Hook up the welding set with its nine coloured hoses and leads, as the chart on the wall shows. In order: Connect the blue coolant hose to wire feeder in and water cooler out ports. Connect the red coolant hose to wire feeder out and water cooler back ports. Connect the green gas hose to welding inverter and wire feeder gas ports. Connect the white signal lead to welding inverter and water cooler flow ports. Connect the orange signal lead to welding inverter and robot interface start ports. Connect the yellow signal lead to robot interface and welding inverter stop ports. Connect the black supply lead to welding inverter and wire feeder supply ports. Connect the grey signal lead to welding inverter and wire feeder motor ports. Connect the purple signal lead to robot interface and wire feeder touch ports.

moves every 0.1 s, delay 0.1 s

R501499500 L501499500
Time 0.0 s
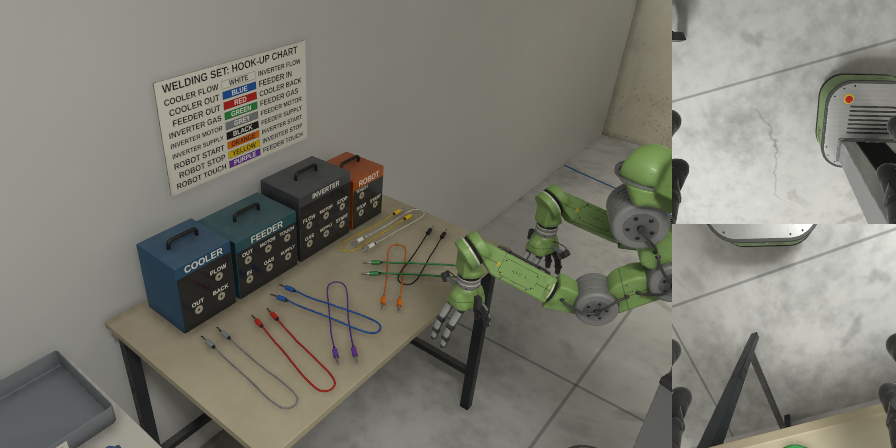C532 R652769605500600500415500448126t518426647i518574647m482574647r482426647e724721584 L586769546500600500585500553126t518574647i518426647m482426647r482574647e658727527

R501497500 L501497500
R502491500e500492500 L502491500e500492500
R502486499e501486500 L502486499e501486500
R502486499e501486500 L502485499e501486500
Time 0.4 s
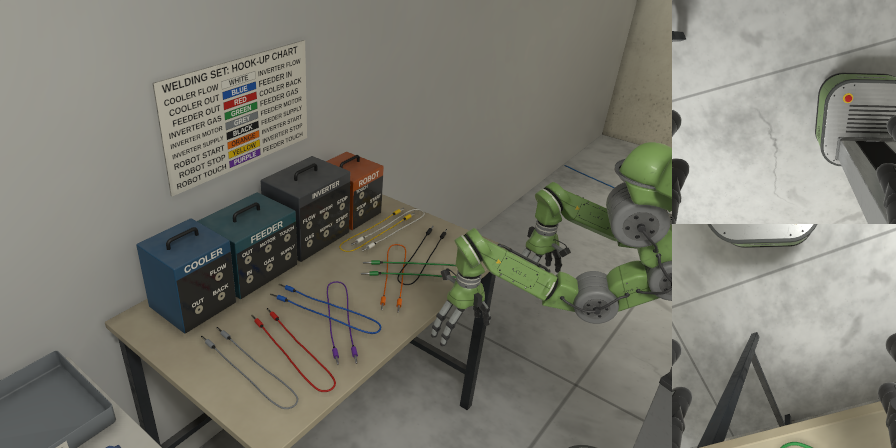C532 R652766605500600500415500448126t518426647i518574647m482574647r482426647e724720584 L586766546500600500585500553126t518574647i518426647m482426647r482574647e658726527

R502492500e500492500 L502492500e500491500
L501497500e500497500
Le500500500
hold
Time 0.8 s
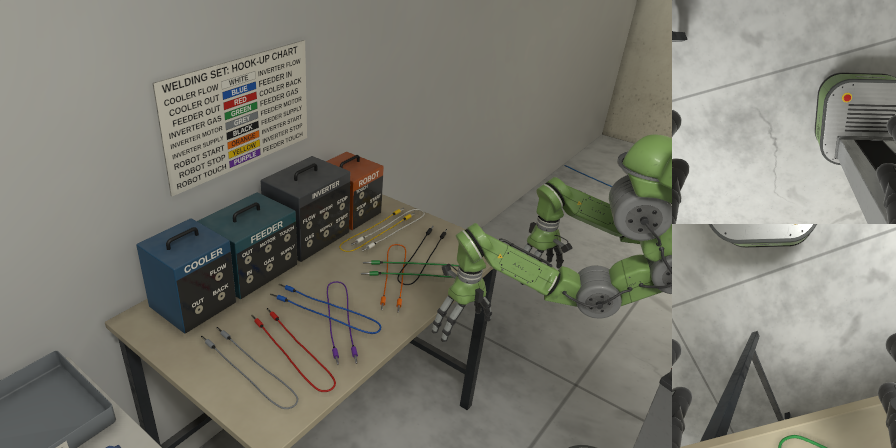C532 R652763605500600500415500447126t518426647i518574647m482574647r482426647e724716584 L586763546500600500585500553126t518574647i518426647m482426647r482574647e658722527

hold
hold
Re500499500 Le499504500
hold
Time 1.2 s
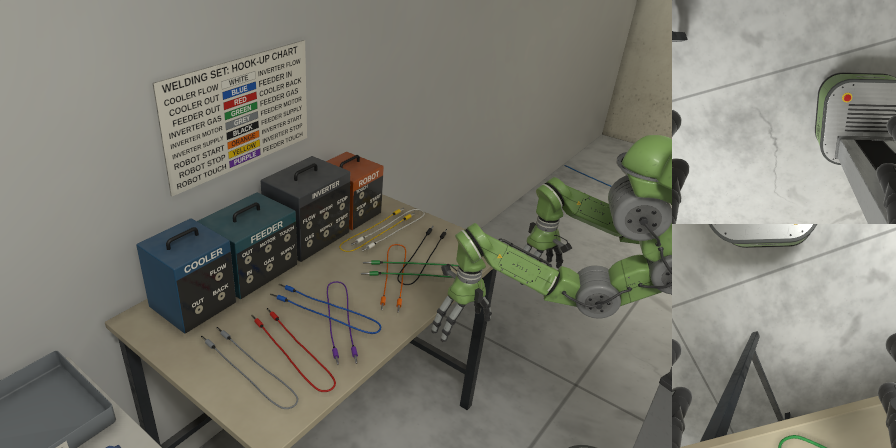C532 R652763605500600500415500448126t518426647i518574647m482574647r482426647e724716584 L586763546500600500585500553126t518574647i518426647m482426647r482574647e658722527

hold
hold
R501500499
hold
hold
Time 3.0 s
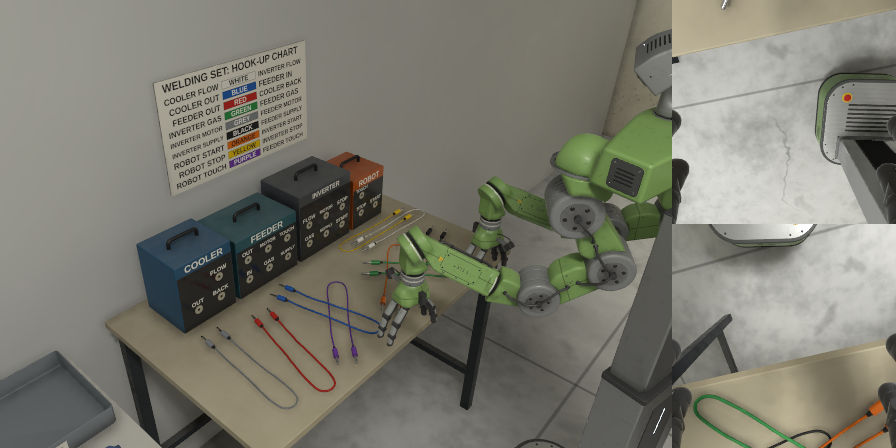C532 R608763606500600500419500441126t518426647i518574647m482574647r482426647e685716590 L547763542500600500581500559126t518574647i518426647m482426647r482574647e622723529

B545552519
B546553520
B548554521
B548554521
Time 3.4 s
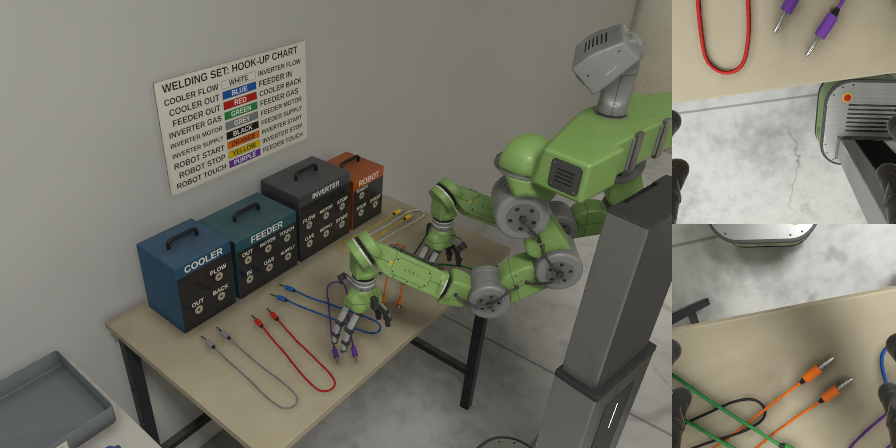C532 R574764604500600500423500436126t518426647i518574647m482574647r482426647e653715593 L517763536500600500577500564126t518574647i518426647m482426647r482574647e594723528

B548553520
B547552519
R502499500 B545551519
B543549519
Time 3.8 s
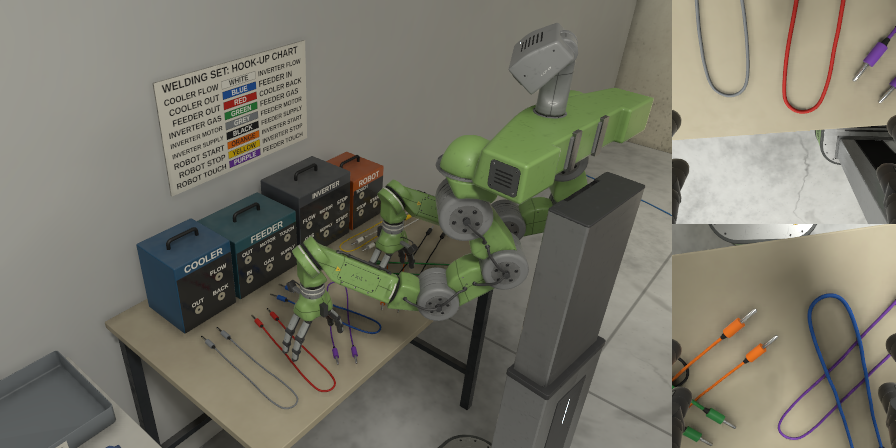C532 R539764600501600500427500432126t518426647i518574647m482574647r482426647e619715594 L486763529500600500573500568126t518574647i518426647m482426647r482574647e564723525

B541545518
Le499507500 B538542516
B534539514
B531535513
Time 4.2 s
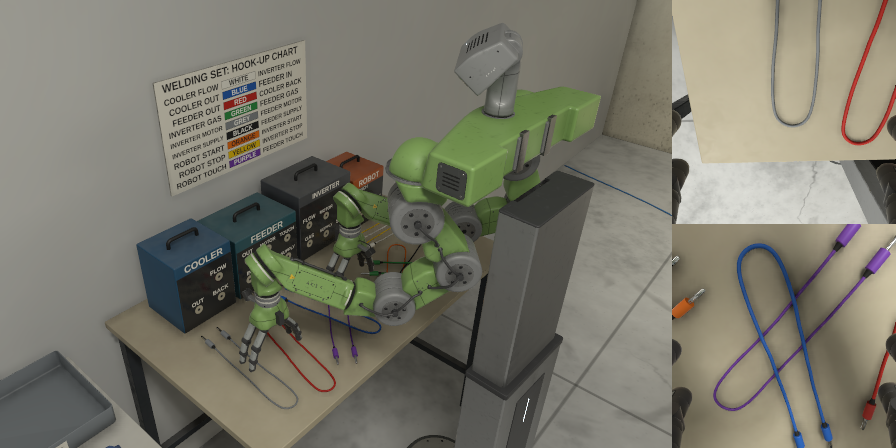C532 R510764595501600500430500428126t518426647i518574647m482574647r482426647e590715593 L461764521500600500570500572126t518574647i518426647m482426647r482574647e538723521

B527530512
B522525510
B518520507
B513514505
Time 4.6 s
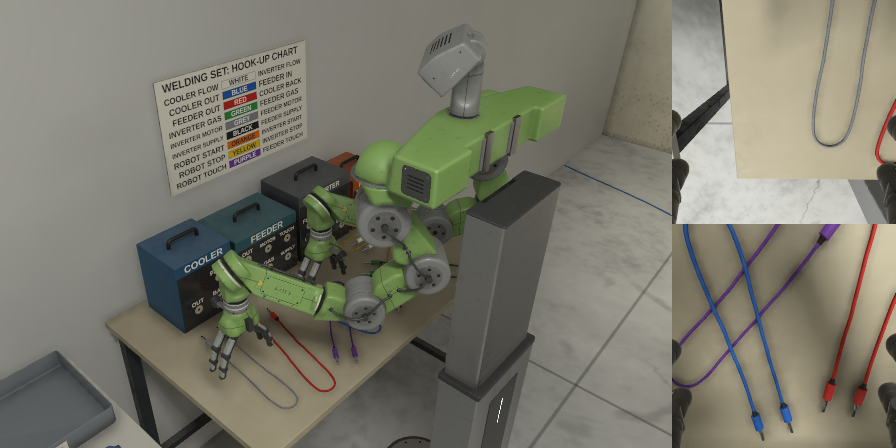C532 R492764591501600500433500426126t518426647i518574647m482574647r482426647e570715591 L445764516500600500567500574126t518574647i518426647m482426647r482574647e521724518

B508508503
hold
hold
hold
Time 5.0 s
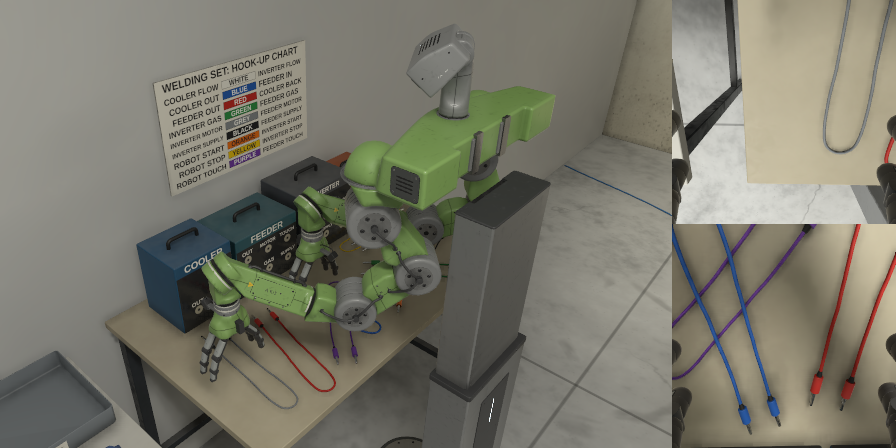C532 R488764590501600500433500425126t518426647i518574647m482574647r482426647e564715591 L442763515500600500567500575126t518574647i518426647m482426647r482574647e516724517

hold
hold
R498501502 L497501501500502500500t500499500i500501500m500501500r500499500
R497503511500499500500t500506500i500494500m500494500r500506500 L490501508500510500500t500494500i500506500m500506500r500494500
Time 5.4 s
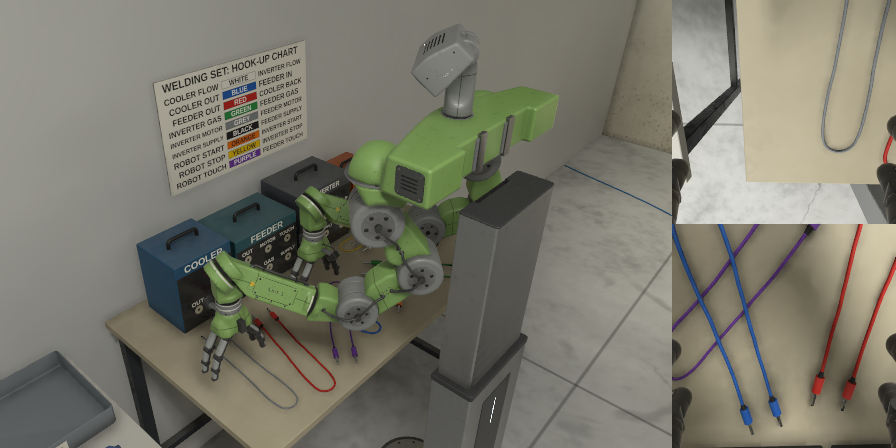C532 R488763590500600500433500425126t518426647i518574647m482574647r482426647e564715591 L442763515500600500567500574126t518574647i518426647m482426647r482574647e515724517

R494506523500497500500t500512500i500489500m500489500r500511500e498502503 L482501517500519500500t500488500i500512500m500512500r500488500e483494502
R490510537500495500500i500489500m500489500r500511500e489501510 L475501529500530500500t500488500i500512500m500512500r500488500e475494505
R487514547500494500500t500509499i500489499m500489499r500511499e485501514 L473501540500539501500t500491500i500511500m500511500r500489500e483498504
R486522549500494501500t500506500i500489500m500489500r500511500e484504515 L488502544500543501500t500494500i500511500m500511500r500489500
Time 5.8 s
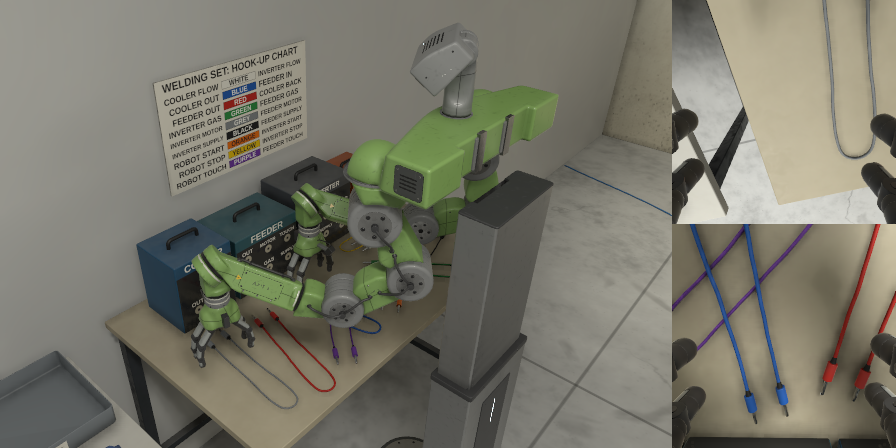C532 R485767602501600500437500422109t518438647i518563647m482563647r482437647e561716593 L433764524501600500588500547107t518562647i518438647m482438647r482562647e508722518

R486527546500494501500t500505500i500489500m500489500r500511500 L505502544501544500500t500495500i500511500m500511500r500489500
R489534540501495501500t500506500i500488500m500488500r500512500 L517503542501544500500t500495500i500511500m500511500r500489500
R492537533501496501500t500507500i500489500m500489500r500511500 L522502541501544500500t500494500i500511500m500511500r500489500
R495533523501497501500t500508500i500489500m500489500r500511500 L525503539501544500500t500493500i500511500m500511500r500489500
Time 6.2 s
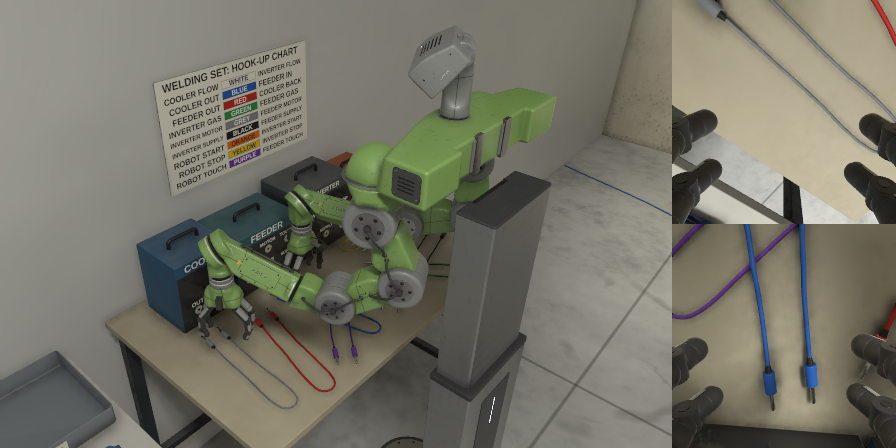C532 R479781621501600499444500417088t518445647i518549647m482549647r482451647e553718600 L435766543500600499598500483088t518555647i518451647m482451647r482549647e506724522

R496523515501498502500t500508500i500488500m500488500r500512500 L526503537501543500500t500492500i500511500m500511500r500489500e513501504
R498513507t500508500i500488500m500488500r500512500e499502502 L527503535501543500500t500491500i500512500m500512500r500488500e511502503
Rt500509500i500488500m500488500r500512500e500500501 L526503534500543500500t500491500i500512500m500512500r500488500e508502503
Rt500509500i500495500m500495500r500505500 L525504533500543499500t500491500i500505500m500505500r500495500
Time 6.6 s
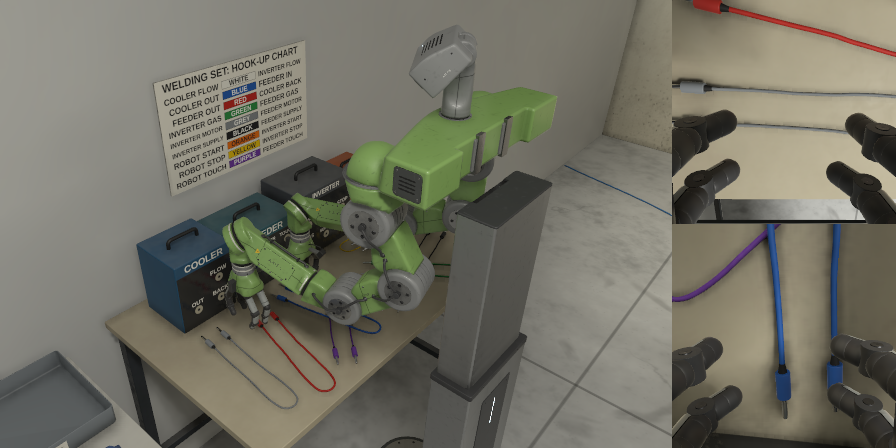C532 R477789627501600500446500416065t518455647i518536647m482536647r482464647e550720603 L446768559499600500568500426065t518545647i518464647m482464647r482536647e512726524

Rt500510500i500496500m500496500r500504500 L525503532501544499500t500490500i500505500m500505500r500495500
Rt500508500i500499500m500499500r500501500 L524503530501544499500t500489500
Rt500507499i500487497m500487497r500513497 L523503529501543500500t500494498i500513497m500513497r500487497
Rt500502500i500498500m500498500r500502500 L522503528500543500500t500498500i500501500m500501500r500499500
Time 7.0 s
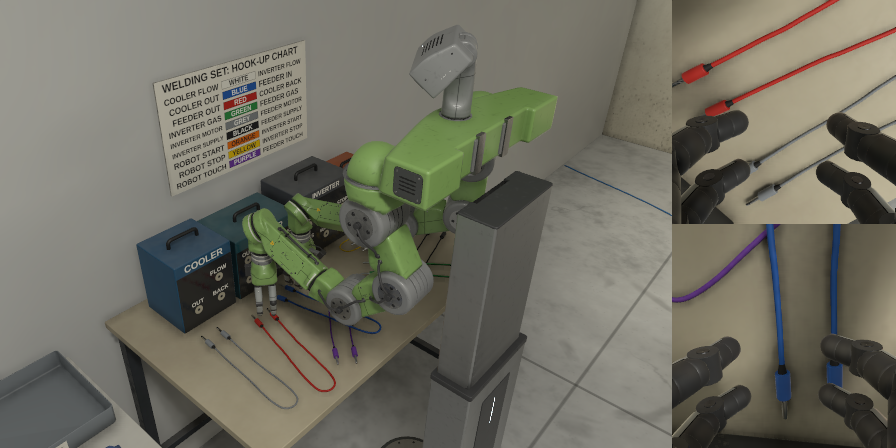C532 R477789626500600500446500416049t518466647i518531647m482531647r482469647e550720603 L456769572500600500508500400047t518533647i518470647m482470647r482530647e514727525

Rt500502500i500497500m500497500r500503500 L521503526500541499500t500496499i500504499m500504499r500497499
Rt500502500i500505501m500505501r500495501 L515502522501533499500t500498501i500495501m500495501r500505501
Rt500503500 L509501517501523500500
L504500509500512500500
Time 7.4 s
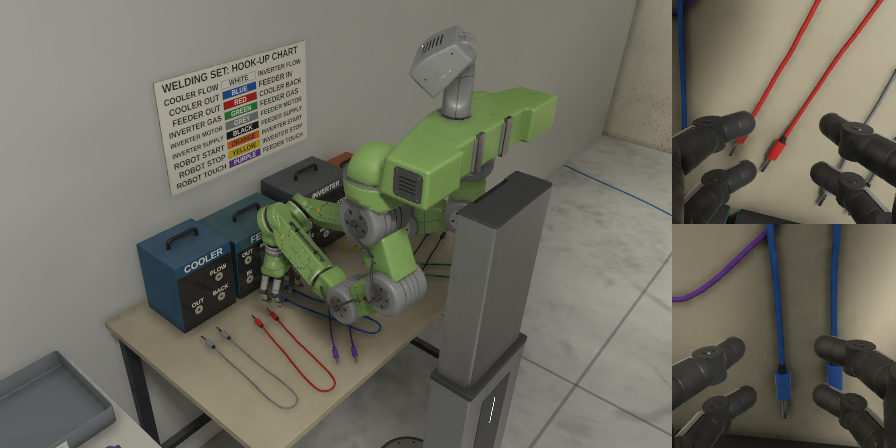C532 R477789626500600500446500416043t518469646i518528646m482528646r482472646e550720603 L464771583500600500455500411040t518530646i518473646m482473646r482527646e514730528

L501500503500504500500
Lr500501500
L501499499
hold
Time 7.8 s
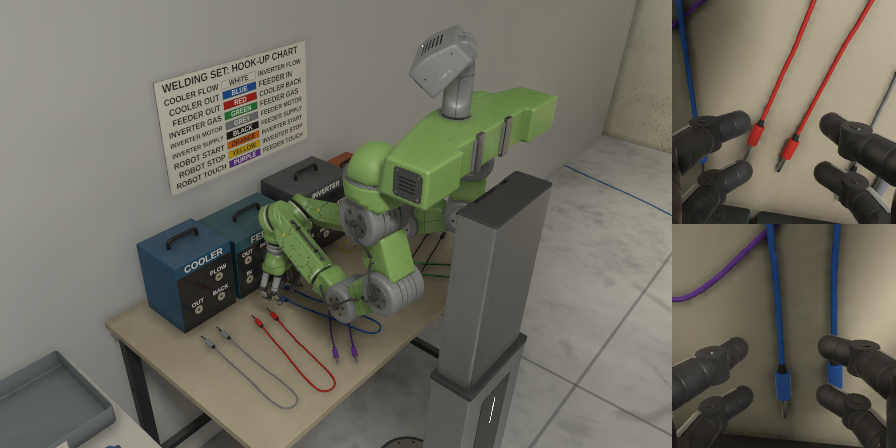C532 R477789626500600500446500416043t518470646i518529646m482529646r482471646e550720603 L464771585500600500449500414043t518530647i518471646m482471646r482529646e513730529

hold
R502499500 L502499499
hold
R502499500
hold
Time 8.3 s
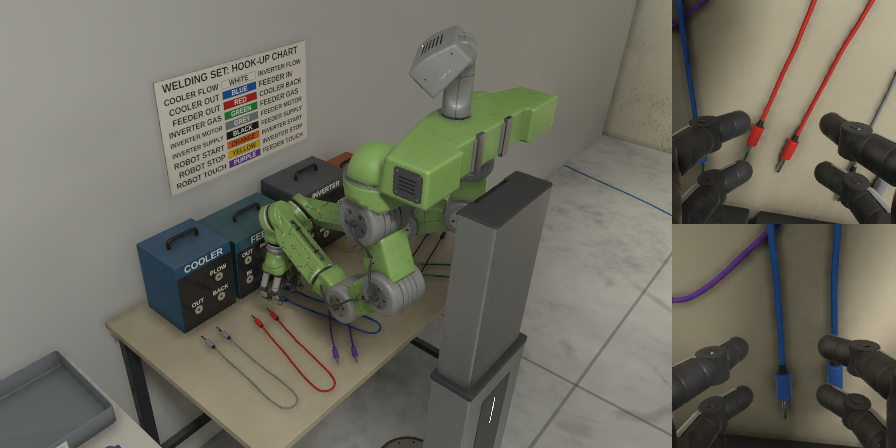C532 R477789627500600500446500416043t518470646i518530646m482530646r482470646e551720603 L464771584500600500449500414043t518530647i518471646m482471646r482530646e514730529

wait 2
R494509504499499499500t500505500i500495500m500495500r500505500
R488520509499498498500
R486526510499497498500
R488528509499498499500t500504500i500495500m500495500r500505500
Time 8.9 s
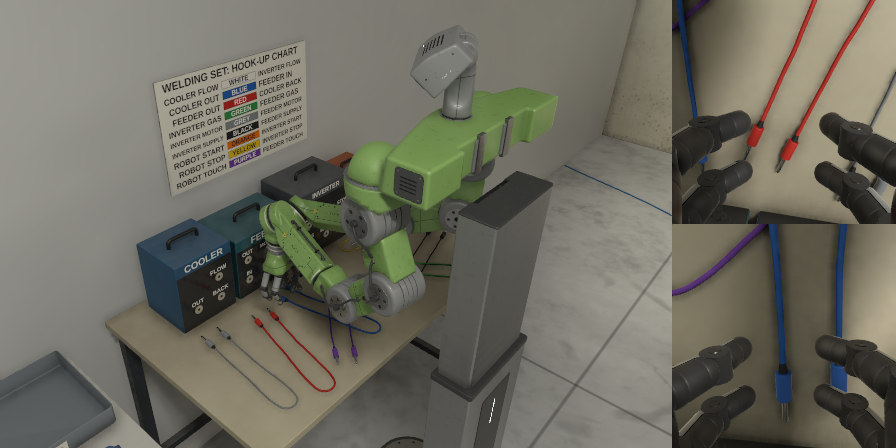C532 R475793628502600499447500415037t518474646i518527646m482527646r482473646e546720605 L465770584500600500449500414043t518530647i518471646m482471646r482530646e514730529

R493526505499499500500t500507498i500490497m500490497r500510497
R498520501t500501500i500498500m500498500r500502500
R501511499t500506499i500491498m500491498r500509498
Rt500512496i500483494m500483494r500517494
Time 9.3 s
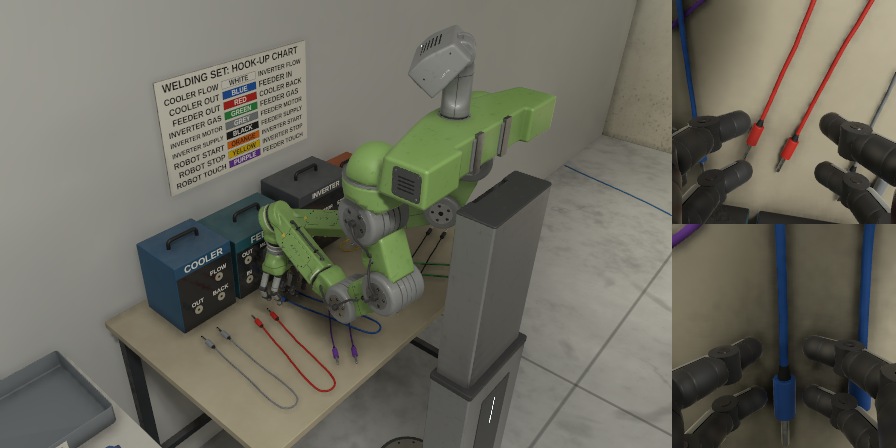C532 R471805631504600498449500414024t518480645i518519645m482519645r482481645e539720608 L464771584500600500449500414043t518530647i518471646m482471646r482530646e514730529

Rt500499501i500502501m500503502r500497502
Rt500498502i500503503m500505503r500495503
Rt500498503i500503504m500506503r500494503
Ri500498502
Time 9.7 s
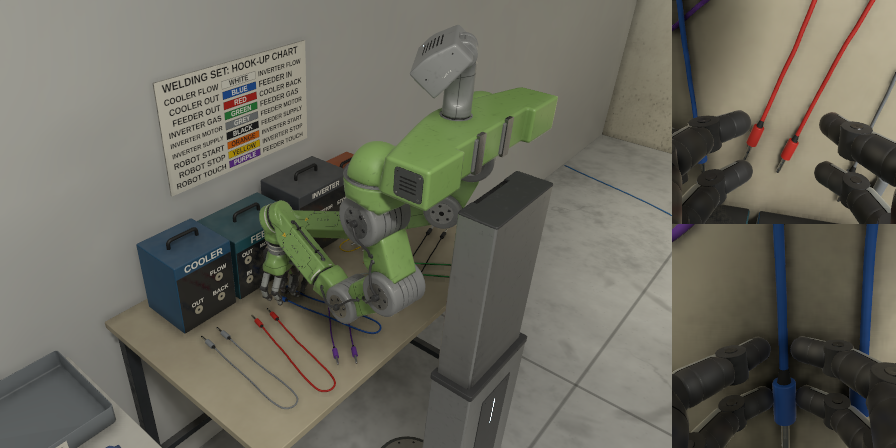C532 R471805631503600498449500414018t518482646i518515645m482516645r482484645e539720608 L465770584500600500449500414043t518530647i518471646m482471646r482530646e514730529

Rt500505500i500495500
Rt500505500i500495500
Rt500505500i500494500
Rt500505500i500495500
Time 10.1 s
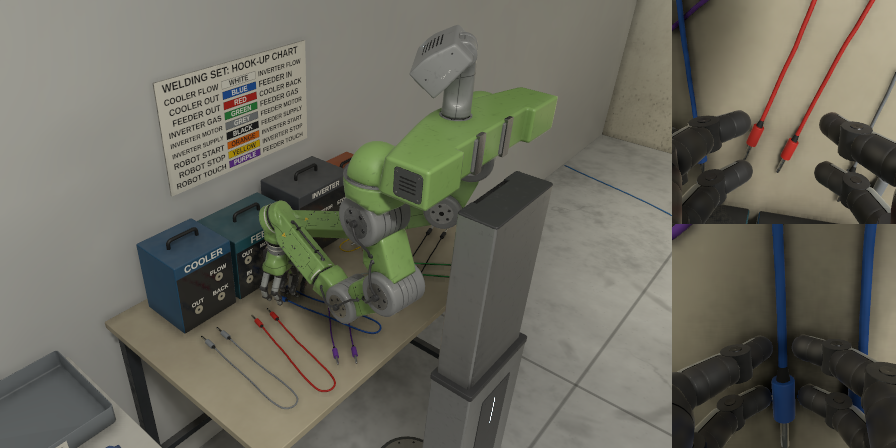C532 R471805631502600498449500414010t518486647i518513647m482517646r482483646e539720608 L464771584500600500449500414043t518530647i518471646m482471646r482530646e514730529

Rt500505500i500495500
Rt500505500i500494500
Rt500506500
Rt500507499i500493499
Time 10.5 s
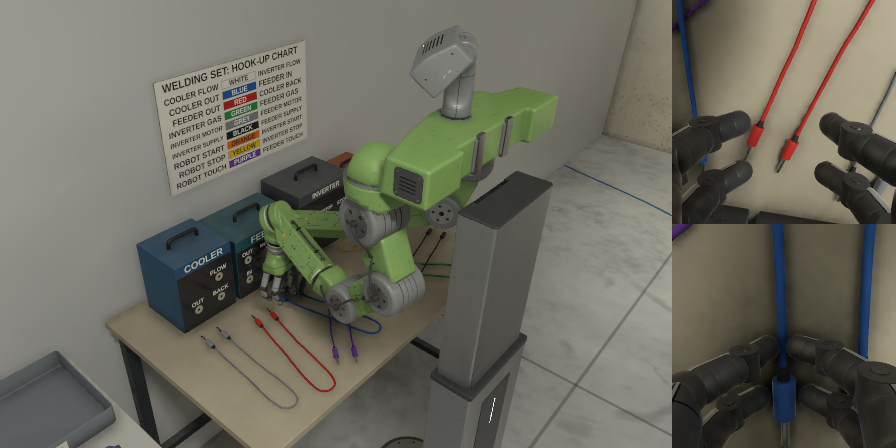C532 R471805631502600498449500414003t518490647i518509647m482518646r482482646e539720608 L464770584500600500449500414043t518530647i518471646m482471646r482530646e514730529

Rt500508497i500490496m500492498r500508498
Rt500519490i500474486m500475490r500525490
Rt500529482i500461473m500463479r500537479
Rt500532479i500457468m500463477r500536477
